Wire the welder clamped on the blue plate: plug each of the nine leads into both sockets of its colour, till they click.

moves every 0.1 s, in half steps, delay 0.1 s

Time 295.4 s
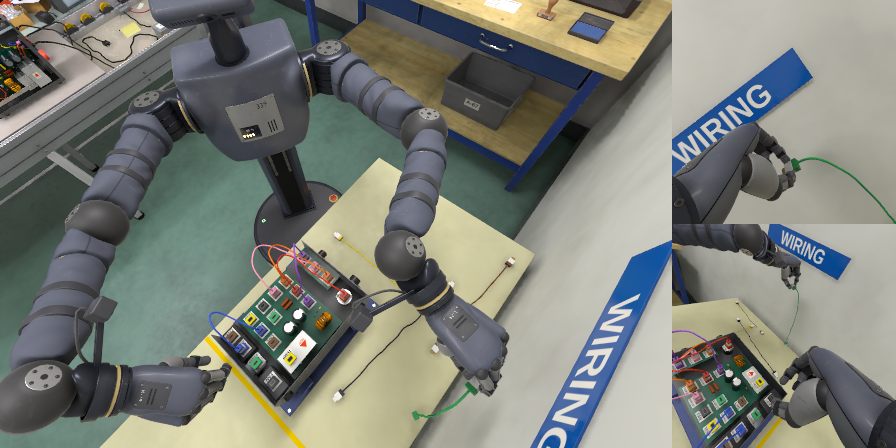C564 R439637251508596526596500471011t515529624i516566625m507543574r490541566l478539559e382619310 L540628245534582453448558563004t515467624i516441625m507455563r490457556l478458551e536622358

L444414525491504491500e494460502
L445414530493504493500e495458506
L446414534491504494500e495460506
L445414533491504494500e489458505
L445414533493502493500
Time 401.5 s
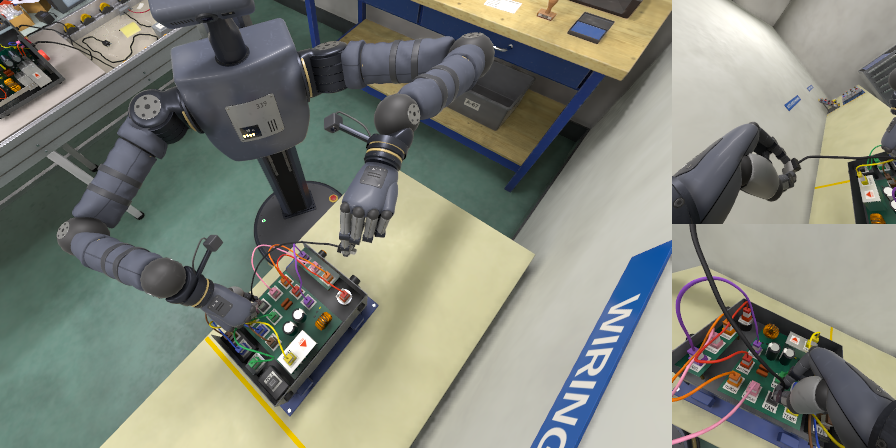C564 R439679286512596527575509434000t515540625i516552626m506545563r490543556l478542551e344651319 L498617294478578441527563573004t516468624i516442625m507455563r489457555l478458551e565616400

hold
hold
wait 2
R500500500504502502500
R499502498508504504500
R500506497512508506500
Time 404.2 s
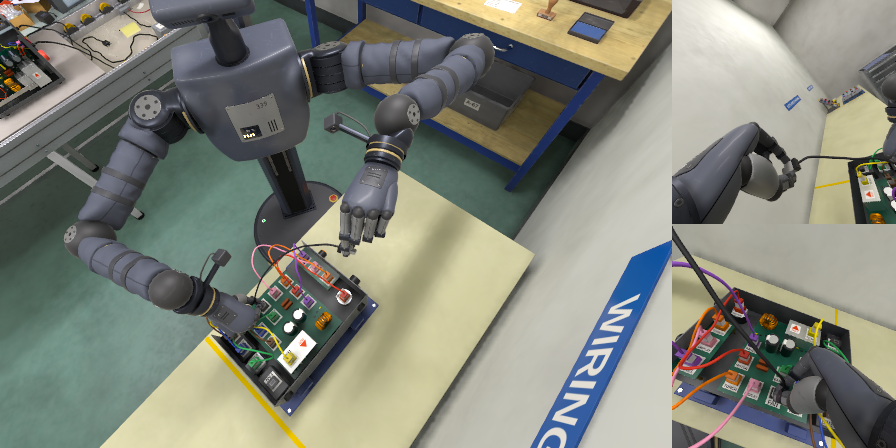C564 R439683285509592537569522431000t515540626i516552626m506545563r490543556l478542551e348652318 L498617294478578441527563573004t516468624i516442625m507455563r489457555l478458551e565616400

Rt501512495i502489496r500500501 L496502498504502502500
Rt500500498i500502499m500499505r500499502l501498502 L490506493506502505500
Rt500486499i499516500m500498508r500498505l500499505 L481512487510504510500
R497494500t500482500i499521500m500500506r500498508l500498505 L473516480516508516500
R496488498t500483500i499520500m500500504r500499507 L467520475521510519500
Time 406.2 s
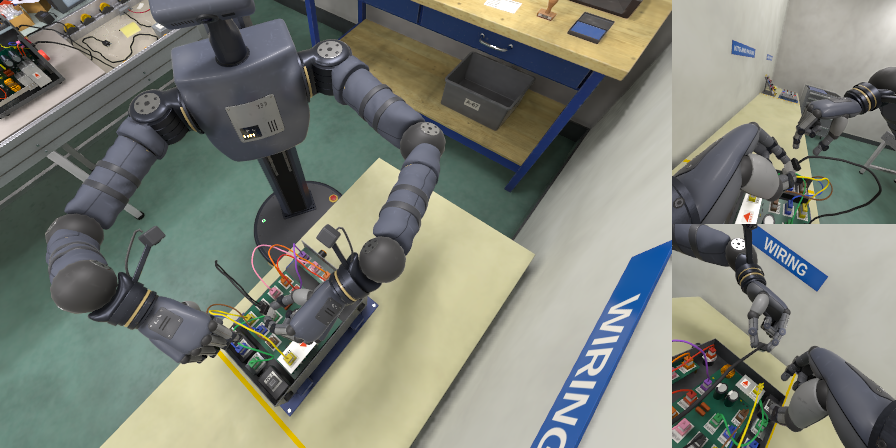C564 R441639262525597496585476453023t515521625i515574626m506543574r490540566l479539560e352639314 L460639270417553519529512595004t516468624i516442625m507455563r489457555l478458551e535637356

R509482461480490490500e509500496 L462524475522508521500e441520466
R505488472485492493500 L469522478518508519500e443514469
R502494486490494497500 L478516484512506513500e455512478
R504496495496498498500 L487510492507502507500
L494504499
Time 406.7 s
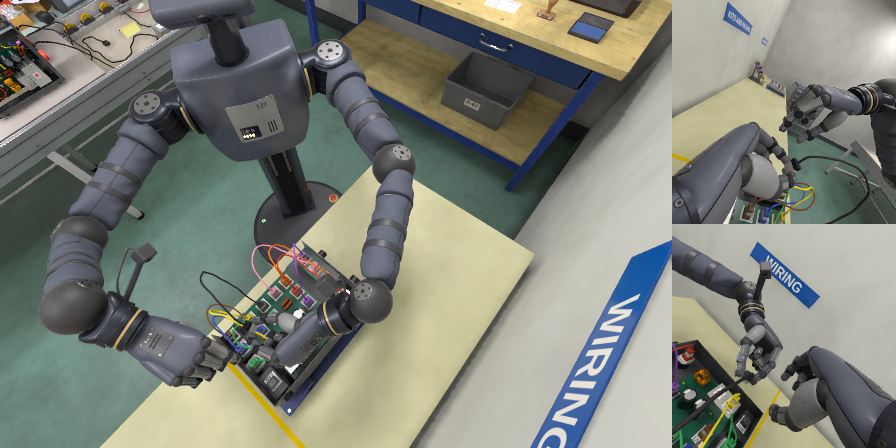C564 R443636255531594486586466462023t514521625i515574626m506543574r490540566l479539560e354639313 L452644265412537531534503594004t516468624i516442625m507455563r489457555l478458551e522640349

R501500502 L500500500501500502500
hold
hold
hold
hold
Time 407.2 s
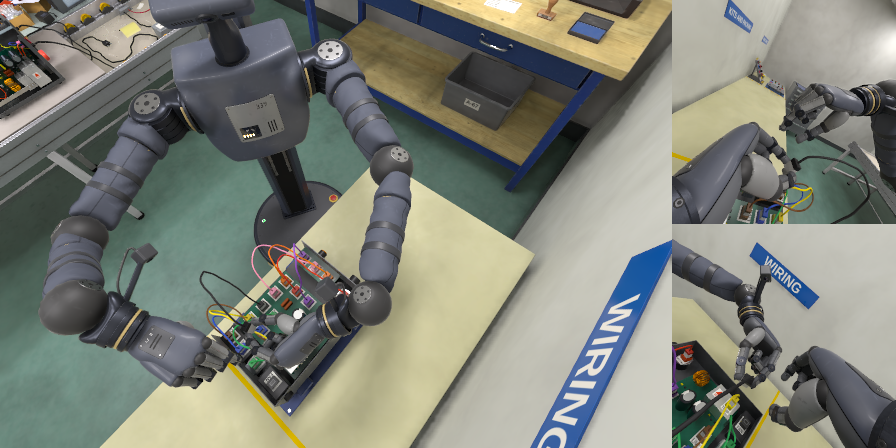C564 R443636255531594486586466462023t514521625i515574626m506543574r490540566l479539560e354639313 L452644265412536531534502594004t516468624i516442625m507455563r489457555l478458551e521641349

hold
R504502512t501504500i500496500
R508504524t501506500i500494500
R514506539500498500500t500506500i500494500
R521508549t500505500i500494500
R518508542t500505500i500494500
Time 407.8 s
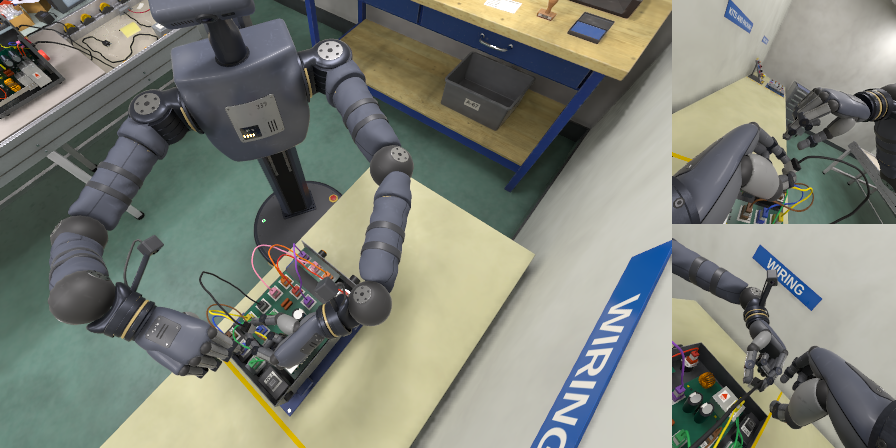C564 R445637262531594486586466463014t515527625i515568626m506543574r490540566l479539560e352640314 L452644265412536531534502594004t516468624i516442625m507455563r489457555l478458551e521641349

R513506528500500497500t500505500i500494500
R508504514t500505500i501493500
Rt500505500i501493500
Rt500505500i501493500
Rt500505500i501493500
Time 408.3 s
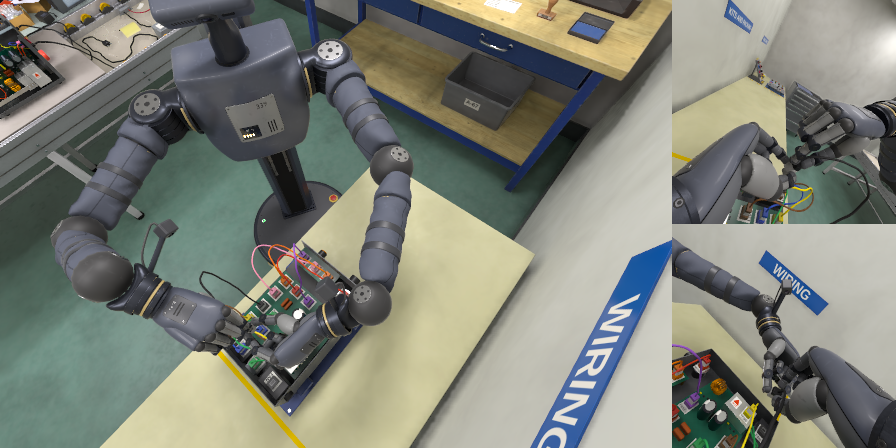C564 R448638267533594486586465463002t515534625i516558626m506543574r490540566l479539560e351642315 L452644265412536531534502594004t516468624i516442625m507455563r489457555l478458551e521641349

Rt500502499i500497499
Rt500507498i501492497m500500499l500500499
Rt500510497i501489496m500500497r500500498l500500497
Rr500500497 L500498500
Rm500500497r500500497l501500497
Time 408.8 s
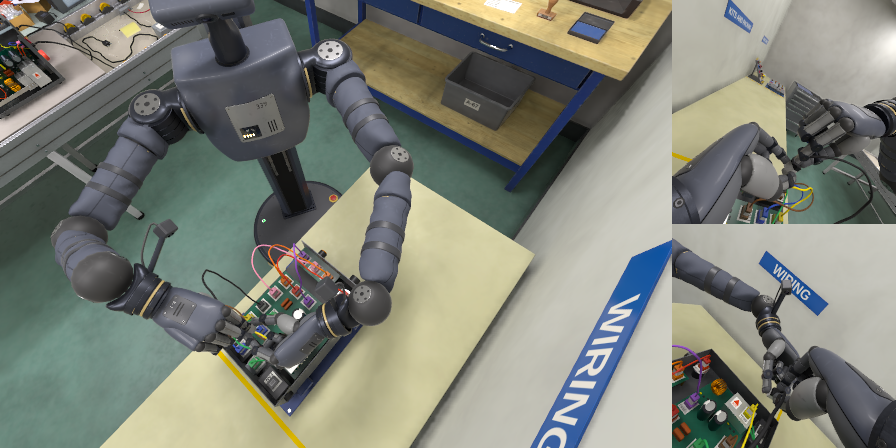C564 R448638267533594486586465463000t515537624i516553625m506543572r490540565l478539558e351641315 L452644265412536531534502594004t515468624i516442625m507455563r489457555l478458551e521641349

Rt501510497i502490497m500500497r500500497
Rt501511496i502489496m500500497r500500497l501501498 Lt501491498i501508497
Rt501512496i502488496m500500497r500500497l500501498 Lt500497499i500503499
Rt501513496m500500497r500500497l500500498 Lt500501500i500499500
Rm500500497r500501497l500500498 Lt501502500i500498500
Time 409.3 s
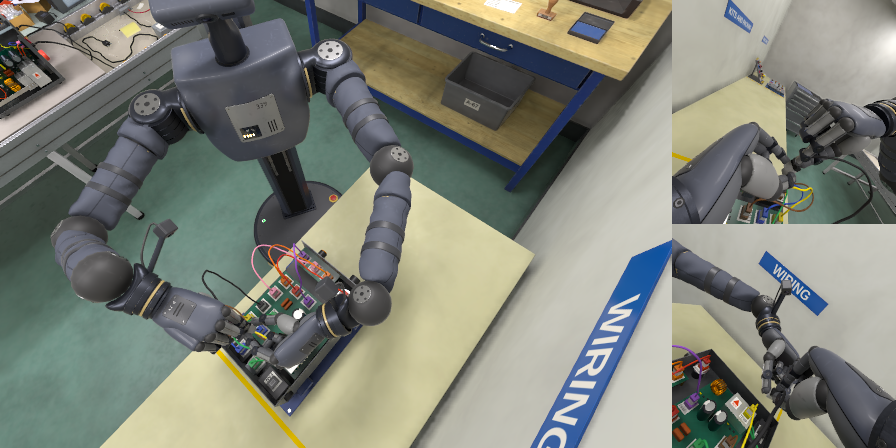C564 R448638267533594486586465463000t516537625i517551625m506544568r490540560l479540554e351641315 L452644265412536531534502594006t515468624i516441625m507455563r489457555l478458551e521641349

Rm500500497l500501498 Lt501503500i500497500
Rt501514495i502488495 Lt501504500i500496500
Rm500501498r499501499l500501499 Lt500511500i500487500m500501505r500502504l501502503
Rl500501499 Lt500514500i500483500m500501504l501503504
Rm500501499r500501499 Lm500502507r500502507l500501503
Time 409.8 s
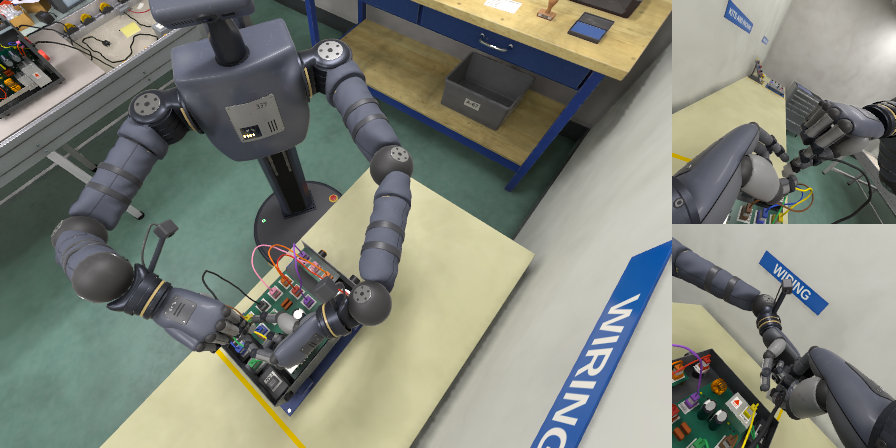C564 R448638267532594487586465463000t516537625i517551625m506544564r490541557l478541552e351642315 L452644265412536531534502594019t515477624i516431625m507456566r490458558l478459553e521641349

Rr500501499 Li499494500m499500506r500500504l500500502
Li499498500m499500506r500500502
Rr500501499 Lr500500502l501500502
Lm500500502
R498500501 L503498500r500500502l500500502
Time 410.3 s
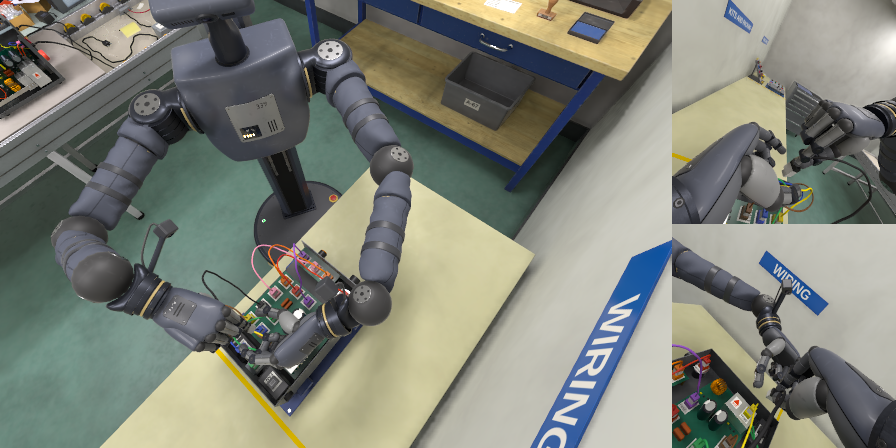C564 R448638267533594486586465463000t516537625i517552625m506545563r490543556l478542551e351642315 L452644265412536531534502594032t515486624i515421625m506457574r490459564l478460557e521641349

L506498498r500500502l500500502
R495500504 L515494497499500498500
R492498503 L524488500r500501501
R491498504 L538482505498502497500
R492500503 L547478510497502492500l501501501
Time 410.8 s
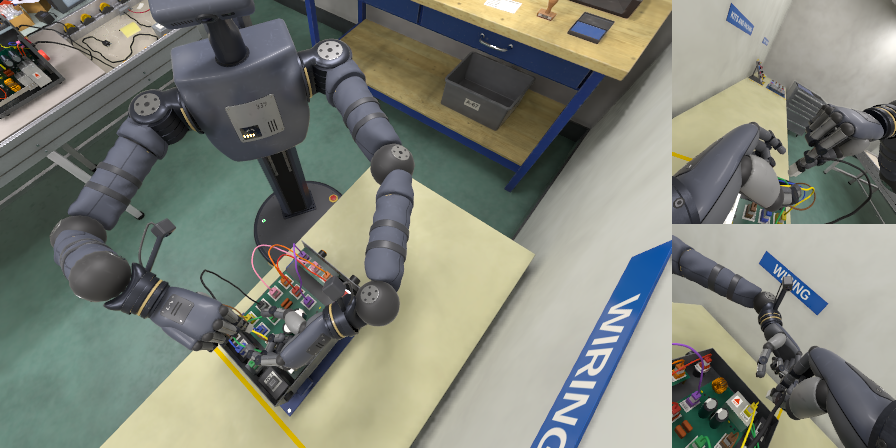C564 R446638267533594486586465463000t516537625i517552625m506545563r490543556l478542551e350642315 L457642265413538532535503594032t515486624i515421625m506457574r490460566l478460559e522639350

R495504496501500502500 L549478517495504489500
R499506486501502504500 L548484519491506484500
R505508469502506506500 L544496517488506479500
R509510454505508506500 L541504512486508473500
R513512443506508508500 L536510509483510470500
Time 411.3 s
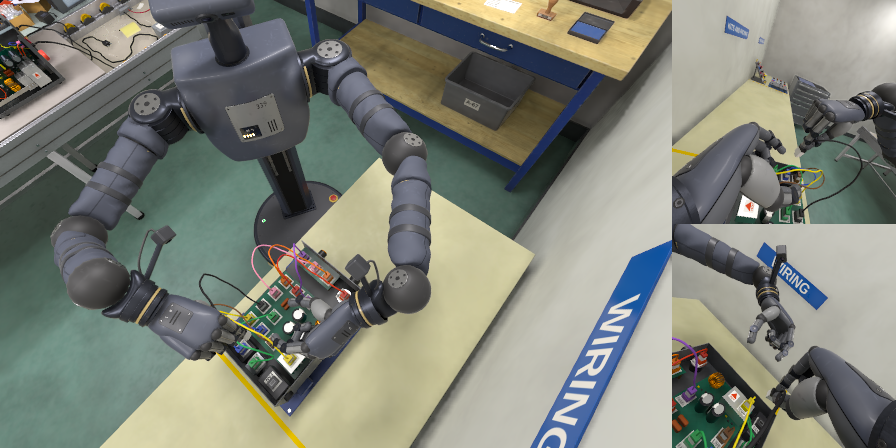C564 R447640261529595488586469459000t516537625i517552625m506545563r490543556l478542551e354641314 L471639269422555531540505591032t515486624i515421625m506457574r490460566l479461559e528633352

R514514438505510511500 L532514507482510468500e509470509
R514514441505510511500 L532516507482510468500
R514516448504510509500 L533514508481510467500
R511524457504510509500 L533516508481510467500
R508532470505510511500 L531516509481510467500
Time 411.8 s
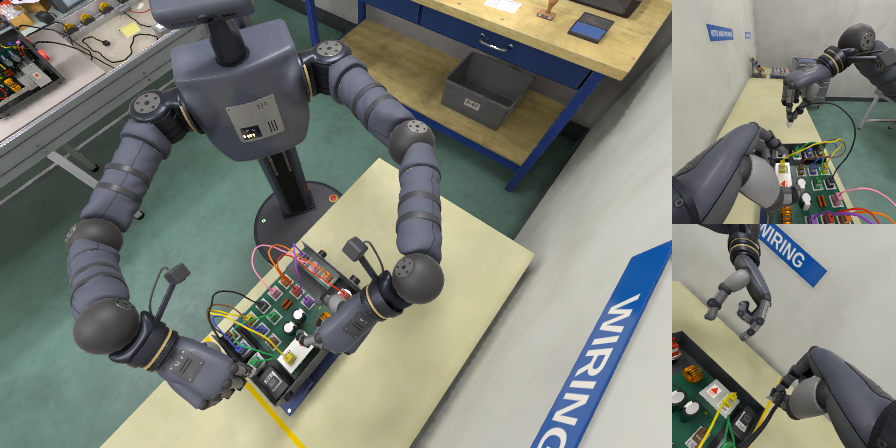C564 R450645246518598491584480450000t516537625i517552625m506545563r490543556l478542551e367637310 L480645271446580525550507586032t515486624i515421625m506457574r490460566l479461559e531627354

R504540482505512511500e516498498 L531516509482510468500
R503546490505512511500e507500500 L533516508482510468500
R504548495504510509500 L531518509481510467500
R502548496505510511500 L531518509481508467500
R502548496507512510500 L531518509481508467500
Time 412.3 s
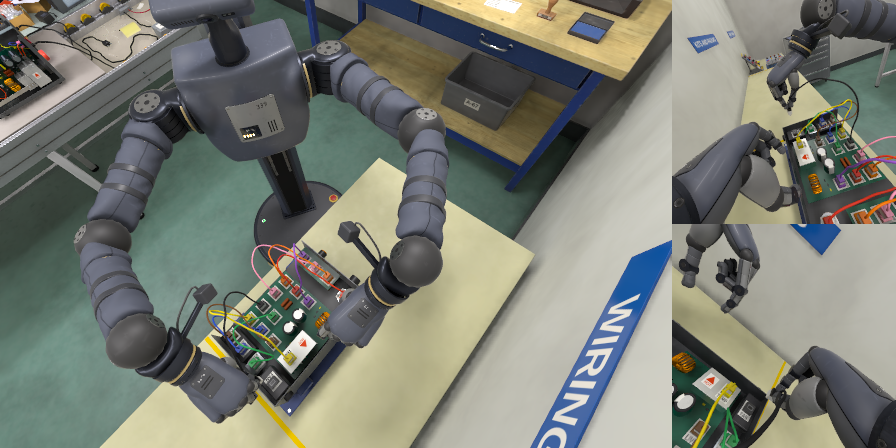C564 R450658244508600496580491441000t516537625i517552625m506545563r490543556l478542551e371637309 L490650273475596513560505580032t515486624i515421625m506457574r490460566l479461559e537624359

R502546496507512510500 L530518508482510468500
R503548498504508509500 L527516507485510472500
R503546498503506508500 L522514506488508477500
R500540497504506505500 L514510505491504484500
R500532497502504503500 L508504504494502492500
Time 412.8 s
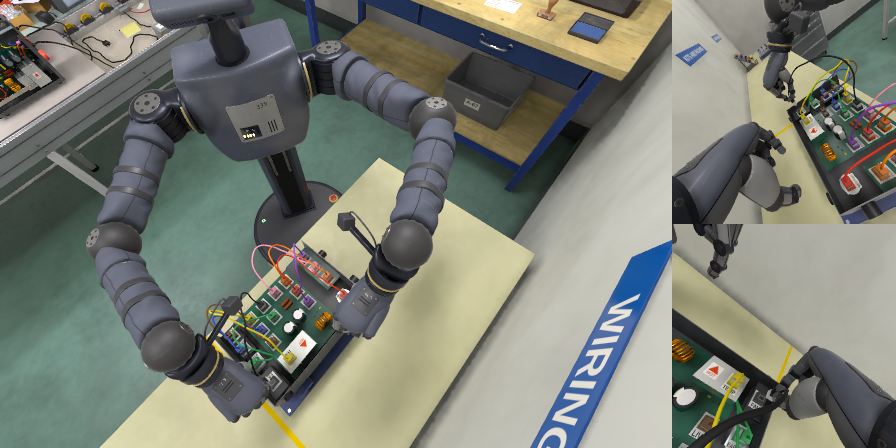C564 R451670243500600500575500434000t516537625i517552625m506545563r490543556l478542551e374641309 L498655274499600501566500575032t515486624i515421625m506457574r490460566l479461559e542622363

R500522500 L504502502
R501514502
hold
hold
hold
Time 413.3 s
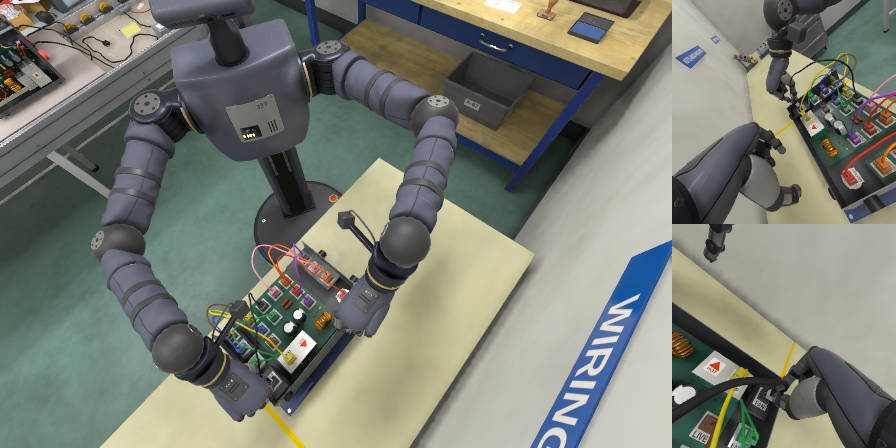C564 R451674243499600500575501434000t516537625i517552625m506545563r490543556l478542551e374643309 L498655274500600500566500575032t515486624i515421625m506457574r490460566l479461559e542622363

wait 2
R500502500498500497500
R500504500496500495500
R500508500497498492500
R500512500498498494500
R500514500
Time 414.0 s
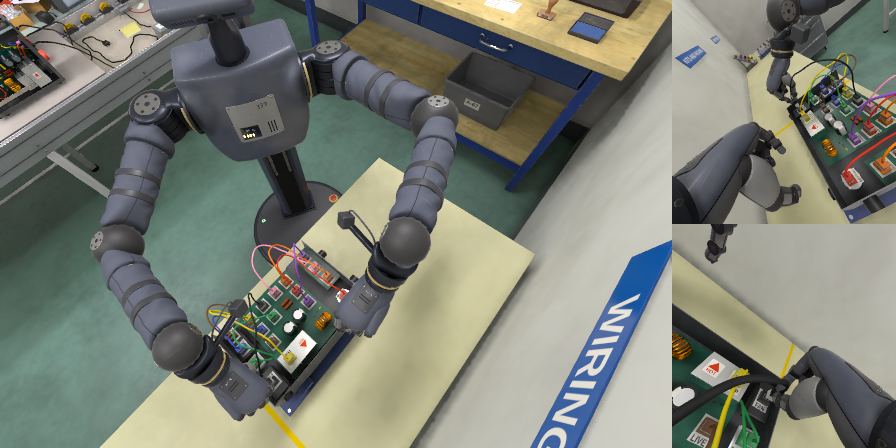C564 R451675242504600498576496435000t516537625i517552625m506545563r490543556l478542551e372645310 L498655274500600500566500575032t515486624i515421625m506457574r490460566l479461559e542622363

R500514500499500498500
R498518501
R496524501
R494530499
R494538499
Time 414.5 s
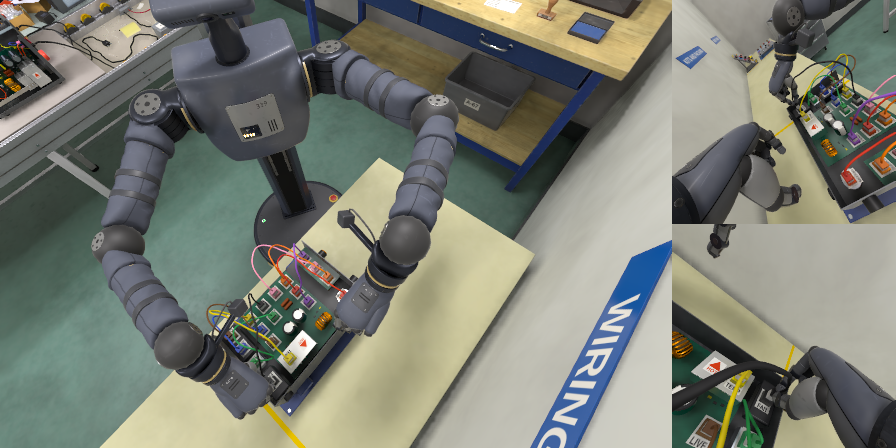C564 R451677243506600497576494435000t516537625i517551625m506545563r490543556l478542551e371647310 L498655275500600500566500575032t515486624i515421625m506457574r490460566l479461559e542622363

R494542499
R493542497
R493540497
R496528498
R497518500i502488496
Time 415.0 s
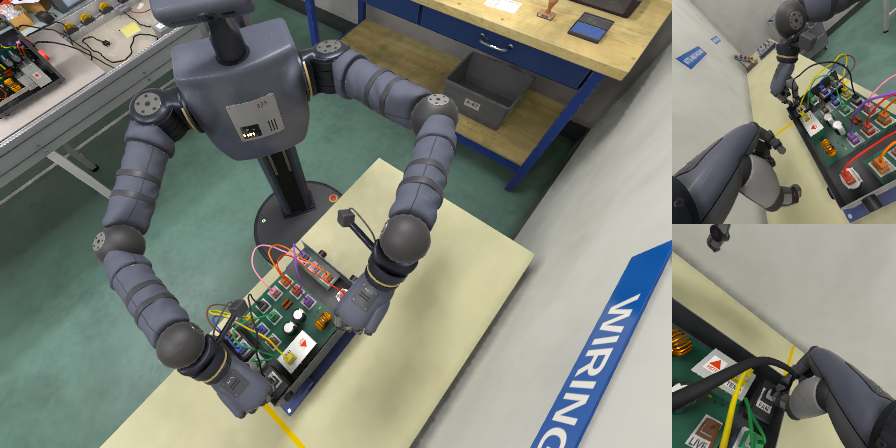C564 R451678243506600496576493435000t516537625i517551625m506545563r490543556l478542551e371648310 L498655275500600500566500575032t515486624i515421625m506457574r490460566l479461559e542622363

R499506498
R499500498e503490498
R500496500t500515495e497486500
R498496501t500516495i502489495e500490497
hold
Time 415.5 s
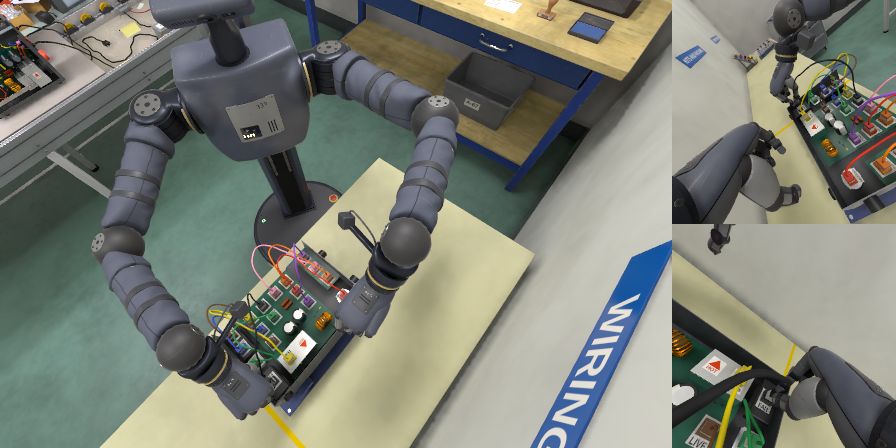C564 R451678242505600498576495435000t516536625i517550625m506545563r490543556l478542551e371645310 L499655274500600500566500575032t515486624i515421625m506457574r490460566l479461559e542622363

hold
Ri502487495
hold
hold
Rt500513496i502488496 L504498505
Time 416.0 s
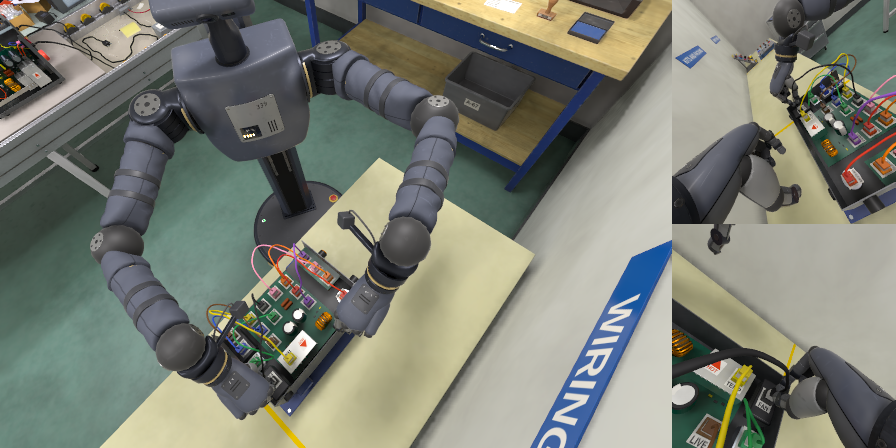C564 R451678242504600498576495435000t516537625i517552626m506545563r490543556l478542551e371645310 L498655274500600500566500575032t515486624i515421625m506457574r490460566l479461559e542622363

Rt500505498i501498499m500499504r500499502l500499501 L508494511
R498496501t500493499i499511500m500500506r500498506l500499504 L516488518e517486520
R497494500t499488499i498518500m500498508r500498509l501498505 L524484527e523486525
R496484498t499487500i498519499m500499507l500499503 L529478533
R494476495t500492500i499510499m500499504r500500504l500500502 L532478538
